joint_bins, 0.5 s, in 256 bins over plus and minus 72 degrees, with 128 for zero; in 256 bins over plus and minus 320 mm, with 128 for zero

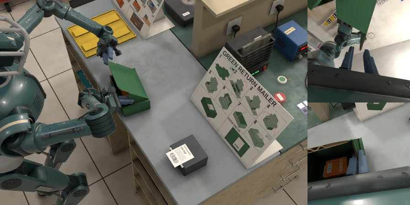R joints 113 23 -129 128 30 -80 127, 494 -94 953, 87 -2 -49, -4 -100 -2, 2. L joints 95 44 -123 82 -151 -77 8, 466 98 1032, -23 -96 19, 68 -2 74, 24. Torso joints 349. Base. Camera 247 -1022 2278, 21 54 -82, 93 -38 -1

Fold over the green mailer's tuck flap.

128 128 128 128 128 128 128 0 126 124 130 129 130 132 127 1 128 128 128 128
